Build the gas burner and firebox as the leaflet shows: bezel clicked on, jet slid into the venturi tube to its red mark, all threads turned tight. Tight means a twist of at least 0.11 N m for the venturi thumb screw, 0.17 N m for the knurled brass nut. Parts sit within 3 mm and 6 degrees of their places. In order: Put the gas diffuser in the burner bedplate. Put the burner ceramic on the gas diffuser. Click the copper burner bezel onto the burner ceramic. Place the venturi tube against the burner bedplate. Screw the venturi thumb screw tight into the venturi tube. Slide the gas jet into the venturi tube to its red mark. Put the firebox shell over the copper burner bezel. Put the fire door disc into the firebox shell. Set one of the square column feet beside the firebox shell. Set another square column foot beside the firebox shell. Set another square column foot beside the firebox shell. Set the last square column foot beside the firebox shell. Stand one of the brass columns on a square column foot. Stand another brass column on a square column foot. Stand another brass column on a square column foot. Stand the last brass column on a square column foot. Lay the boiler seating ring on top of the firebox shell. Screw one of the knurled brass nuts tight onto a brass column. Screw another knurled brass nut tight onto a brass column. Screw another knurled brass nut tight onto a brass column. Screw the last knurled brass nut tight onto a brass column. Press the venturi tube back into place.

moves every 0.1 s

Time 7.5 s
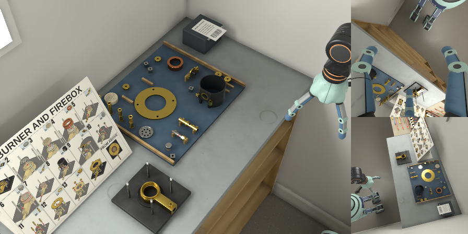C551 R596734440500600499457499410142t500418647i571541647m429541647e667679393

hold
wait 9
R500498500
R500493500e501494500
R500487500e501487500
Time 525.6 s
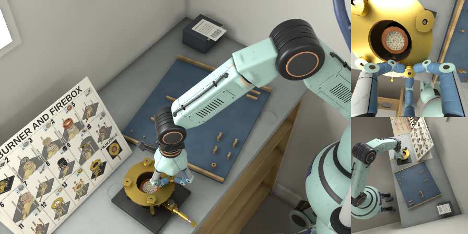C551 R496781419501600499587500549019t500482632i515508632m485509631e564665430

R500500500500511500500
Rt500505498i494496496m505496497
R500499500500500500500t500503498i495497497m504497498
Rt500503499i496497498m503498499
R500500500t500501499i498499499m501499499
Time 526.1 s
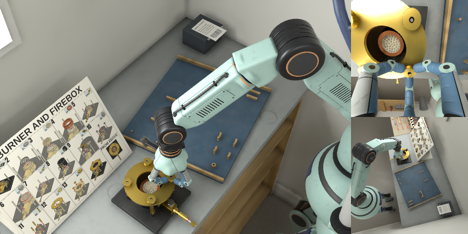C551 R496781419501600499592500540020t500482632i516508632m484509632e564665430

R500500500500495500500t500499500i501501500m500501500
R500500500500474500500t500497500i502502500m498502500
R500500500500453500500m498501499
R500500500500444500500
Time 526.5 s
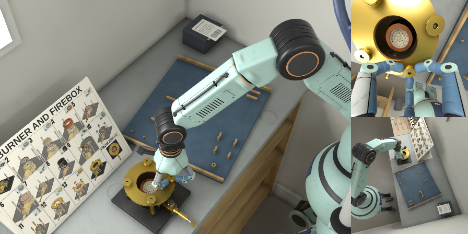C551 R497781419501600499562500579025t500479632i517510633m482510632e564665430

R500500500500442500500
R500500500500442500500i501500500
R500500500500442500500m499501501
R500500500500442500500
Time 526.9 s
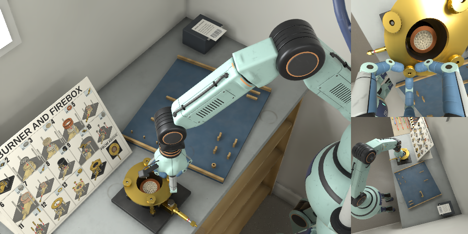C551 R496781419501600500489500599026t500479632i518510633m482510631e564665430

R500500500499441500500i501501500
R500500500499442500500
R500500500500442500500t500499500
R500500500500442500500
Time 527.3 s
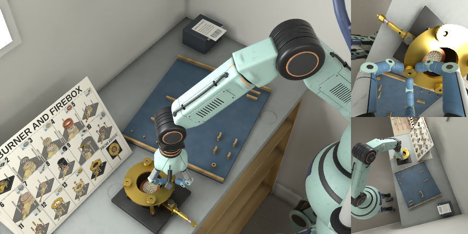C551 R497781419501600499416501554027t500479632i519511633m481511632e564665430

R500500500500441500500
R500500501500443500500
R500500500500442500500
R500500500500442500500
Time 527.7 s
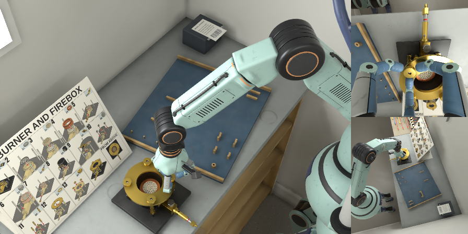C551 R497781419501600499409501458028t500478632i519511633m481511632e564665430

R500500500500442500500
R500500500500442500500
R500500500500443500500
R500500500500443500500
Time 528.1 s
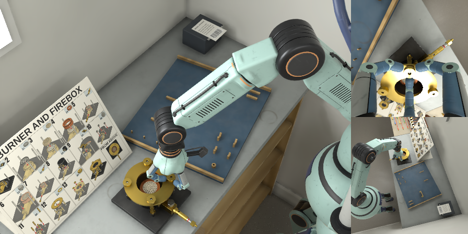C551 R497781419501600500465500406028t500478632i519511633m481511632e564665430

R500500500500442500500
R500500500499442500500
R500500500499443500500
R500500500500442501500
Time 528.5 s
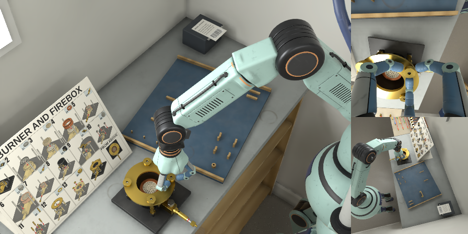C551 R497781419501600499551498414028t500478632i519511633m481511632e564665430

R500500500500442501500
R500500500500443500500
R500500500500446500500t500505501i496497500m504498501
R500500500500467501500
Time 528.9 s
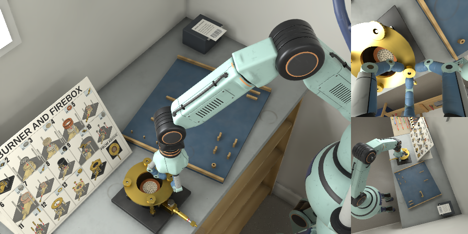C551 R496781419501600499599499488024t500480633i517510633m483510633e564665430

R500500500500488501500t500505500i496497500m504498500
R500500500500498500500t500500499i499500499m501499499
Rt500504496i493496495m507496495
Rt500509493i487492490m514492490
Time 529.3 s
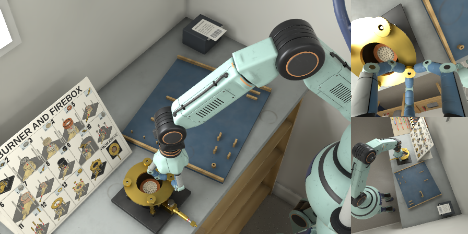C551 R496781419501600499600499493021t500482632i516509632m484509633e564665430

Rt500513492i483490487m518490486
R500499500t500512493m516491488
hold
Ri485490489
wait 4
R500498500
hold
hold
R500498500500520500500
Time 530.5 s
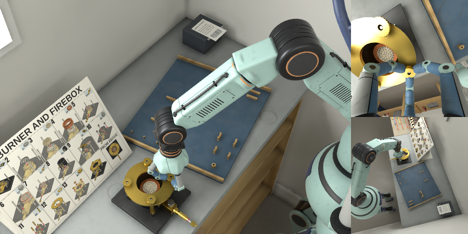C551 R497781419501600499600499493018t500483632i514509632m486509632e564665430

R500498500500540500500
R500498500500546500500
R500498500500548500500i485490488m514489488
R500498500500547500500
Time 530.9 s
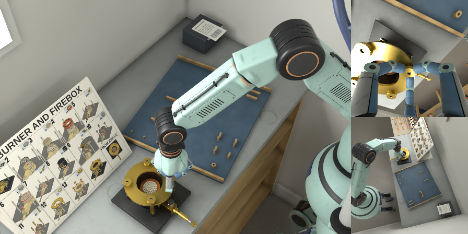C551 R497781419501600500574499433018t500483632i514508632m486509632e564665430

R500498501500547499500
R500498501500548499500
R500498501500547500500
R500498501500548500500
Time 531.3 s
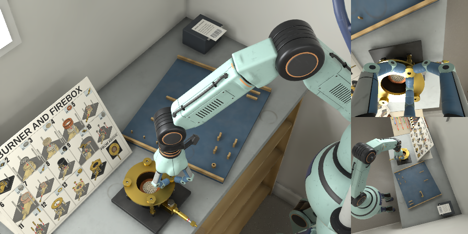C551 R496781419501600500511500401018t500483632i515508632m486509632e564665430

R501498501500547500500
R501498501500547500500
R501498501500547500500
R501498501499547500500
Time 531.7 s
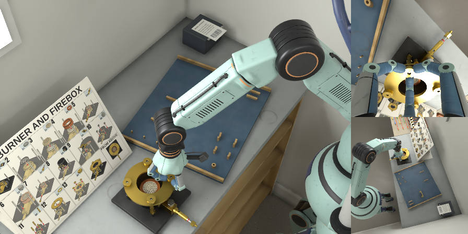C551 R496781419501600500442500418018t500483632i515508632m486509632e564665430

R501498501499547500500
R501498501500547500500
R501498500500547500500
R501498500500547500500
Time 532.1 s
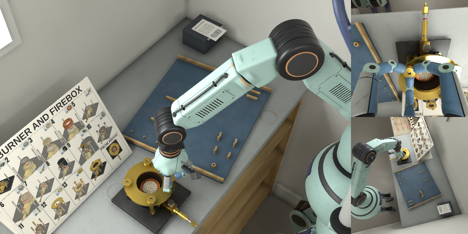C551 R496781419501600499403500477018t500483632i514508632m486509632e564665430

R501498500500548500500
R501498500500547500500
R501498500500547500500
R501498500500548500500m513488488
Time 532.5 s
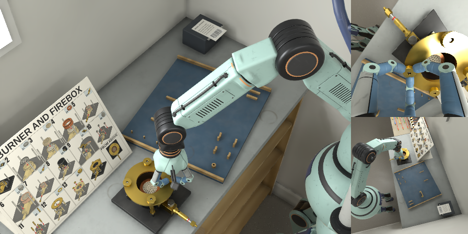C551 R496781419501600500412501547018t500483632i515507632m487509632e564665430

R501498499500547500500
R501498499500547500500
R500498499500548500500
R500498499500548500500i482495487m511486488
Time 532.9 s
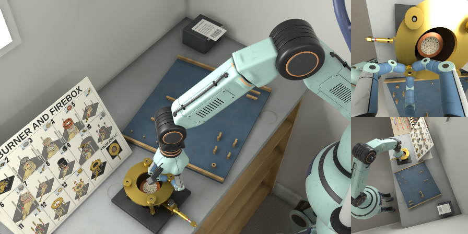C551 R497781419501600499465501594018t500483632i517503632m487508631e564665430

R499498500500545500500
R500498500500535500500i481499488m511485489
R501498500500523500500i481502489m510483489
R501498500500517500500
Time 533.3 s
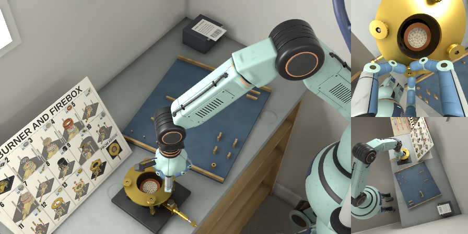C551 R496781419501600499517501599017t500484631i517500631m488512631e564665430

R500500500500499500500i480504489m509481489
hold
hold
R501500500500500500500i480505489m509480488
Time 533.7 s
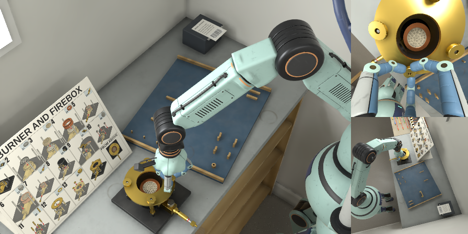C551 R496781419501600499515501599017t500484631i516501631m487511631e563666430

hold
Rt500509494i483501490m511485489
Rt500504498i492501497m505494497
Rt500499500i501500500m501500500
Rt500497500i502502500m498501500
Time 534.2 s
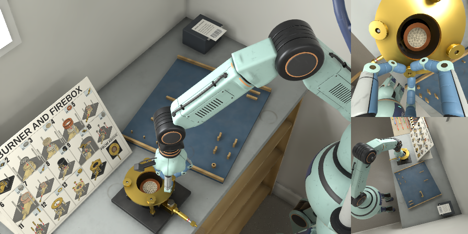C551 R496781419501600499515501599019t500483632i517501632m487513632e563665430

Rt500495500i503503500m496501500
Rt500494500i504506500m493500500
Rt500496501i504507501m493500501
Ri501508501m496499501
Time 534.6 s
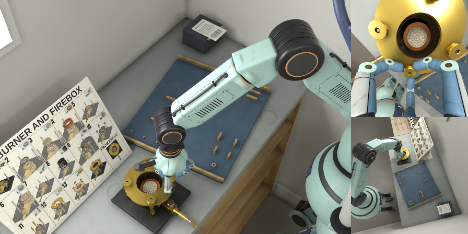C551 R497781419501600499516501599030t500477632i522506632m481513632e563665430

hold
Ri499503500m500499500
Ri499501500
hold
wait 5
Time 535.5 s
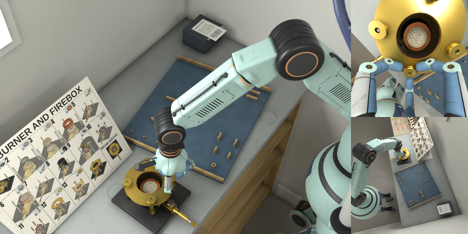C551 R497781419501600499516501599031t500476633i520511632m480512633e563665430

R500492500
R501483498500501500500t500494500i505503500m495503500
R506478489500509500500
R512477478500517500500
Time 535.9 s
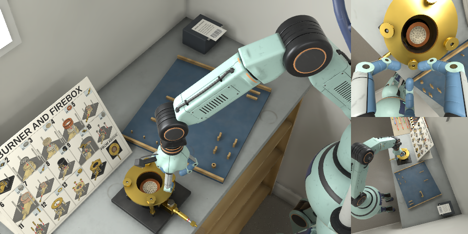C551 R498773416501600499525501597041t500471633i524514632m476514633e567662430

R517484466500524500500
R521494458500528500500m499500500
R520501461500525500500
R515503470500517500500
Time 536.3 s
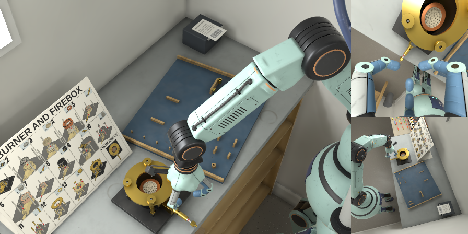C551 R507771400500600500558500581043t500470633i525514632m475515633e573658423

R510505481499509500500
R506507489
hold
hold
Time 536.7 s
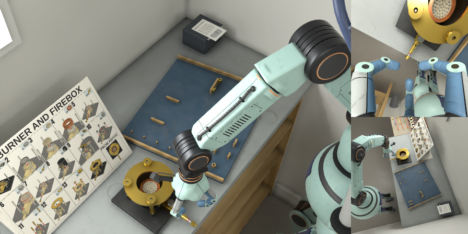C551 R509773396500600499562501578043t500470633i525514632m475515633e573658421

R500500500
hold
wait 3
R499506503
R499513506
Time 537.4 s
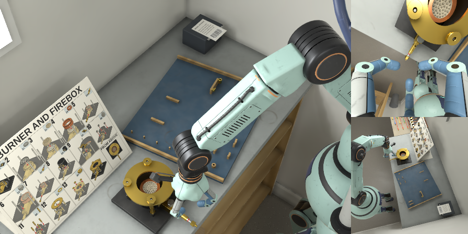C551 R509774396500600499562501578043t500470633i525514632m475515633e572658421

R499522508
R499529509
R499534506501499500500
R499536502
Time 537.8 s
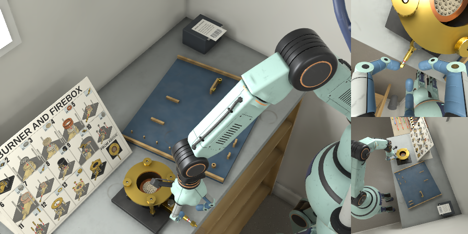C551 R508788399501600500561500579043t500470633i525514632m475515633e567663421

R500532500500500500500
R500525500
R500517500
R500511500
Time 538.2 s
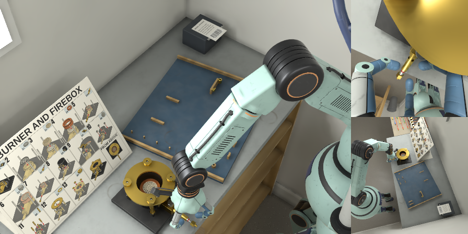C551 R508798399501600499562500579043t500470633i525514632m475515633e561670419

R500506500
hold
hold
Rt500506500i496498500m504498500
hold
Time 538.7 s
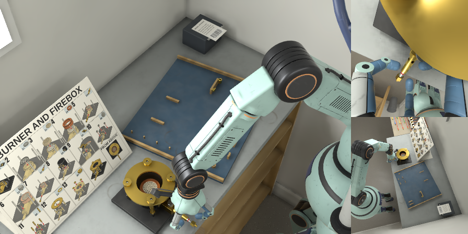C551 R508799399501600499562500579041t500472633i525514632m475514633e560670419

Rt500505500i496498500m504498500
Rt500503500i496498500m504497500
Rt500503500i496498500m504497500
Rt500498500i496498500m504497500
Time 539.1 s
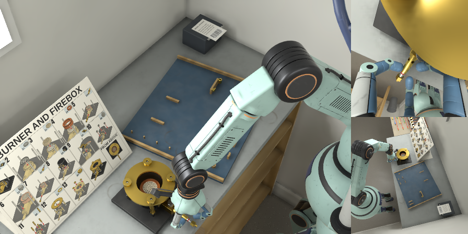C551 R508799399501600499562500579031t500477633i520512632m480512633e560670419

Ri496498500m505498500
Ri496498500m505498500
Ri496498500m505498500
Ri496498500m504497500
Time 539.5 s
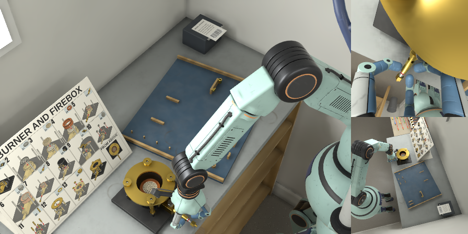C551 R508799399501600499562500579025t500475633i516509632m485509633e560670419

Ri496497500m504497500
Ri496497500m504497500
Ri496497500m505497500
Ri496498500m505497500
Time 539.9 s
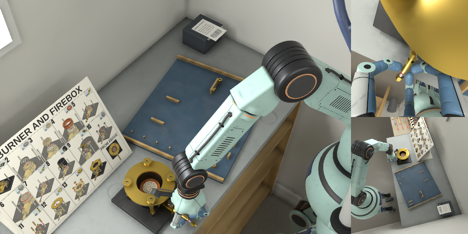C551 R508799399501600499562500579016t500475633i511506633m491505633e560670419

Ri496498500m505497500
Ri495498500m504498500
Ri495498500m500500499
Rt500505499i498499498m503498497
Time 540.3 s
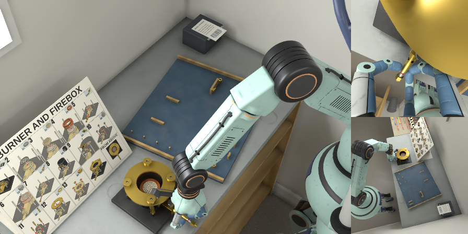C551 R508799399501600499562500579011t500475633i507504633m494503634e560670419

Rt500508498i495497495m507497495
Rt500508500i497498499m501500499
Rt500504499i496498497m504499497
Rt500506497i493496495m507496495
Rt500508495i490494492m510494492
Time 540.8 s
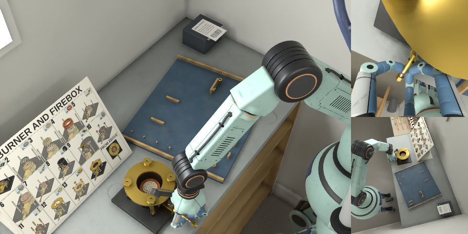C551 R508799399501600499562500579007t500480632i506504632m494504633e560670419

hold
Rt500506497i492495494m508495493
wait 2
Rt500504498i495496496m506497496
R499500501t500503498m505497496
hold
R498500502
Ri495497497
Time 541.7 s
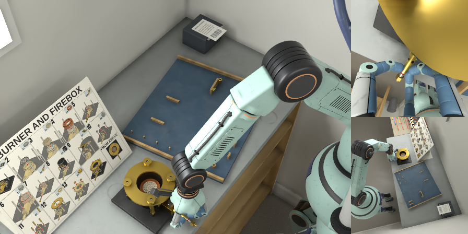C551 R508799400501600499562500579008t500479632i505504632m494503633e560670419

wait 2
R500501500
hold
Rt500501499i502500498m499501498
Rt500495501i512507500m489507499
Rt500492501i519511500m482511500
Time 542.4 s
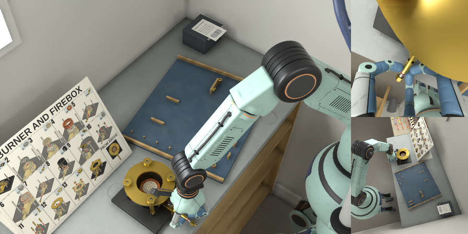C551 R508799400501600499562500579018t500476632i511507632m488507632e560671419

R500500500t500492501i517510501m483510501
hold
Rt500499500
Ri502501500
hold
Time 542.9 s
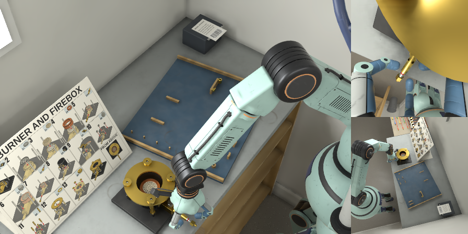C551 R508799400501600499562500579043t500470633i525515633m474515633e560671419

hold
R500492500
R500482500
R500471500500499500500
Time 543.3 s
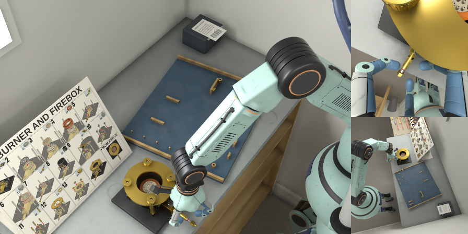C551 R508794400501600499562500579043t500470633i525515633m474515633e562668420

R501466499500495500500
R503476496500477500500
R505491492500458500500
R505499490500449500500
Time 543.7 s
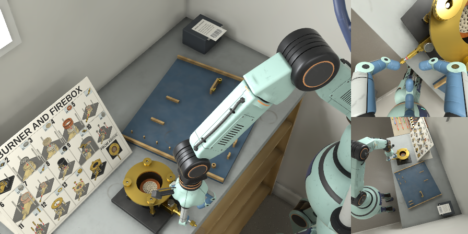C551 R509785397500600499522501598044t500470633i525515633m474515633e567663420

R505501490500448500500
R505504492500447500500
R504507494500448500500
R503511496500451501500
